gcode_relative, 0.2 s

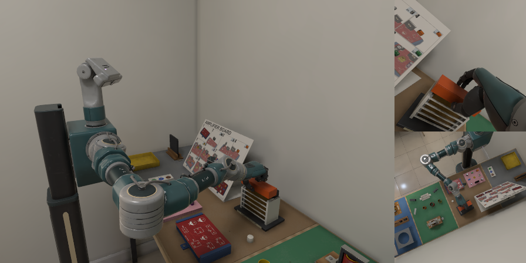R 554 -367 950, 49 4 -87, 86 8 50, 44, tips 15 17 125, 23 76 125, 6 76 125, -10 43 56, -22 42 51. Base. Camera -52 -973 1415, 47 83 -30, 87 -49 0

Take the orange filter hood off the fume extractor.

G91 G1 X0.2 Y0.2 Z0.7 A0.0 B0.0 C0.0 S28.9
